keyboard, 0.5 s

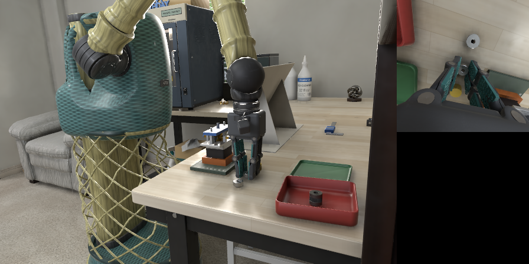R 108 270 709, 0 100 0, -86 0 51, 20. Camera 1054, -1 23 97, 100 6 0

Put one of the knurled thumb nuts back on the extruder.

> a1 r59 w3 q4 x10
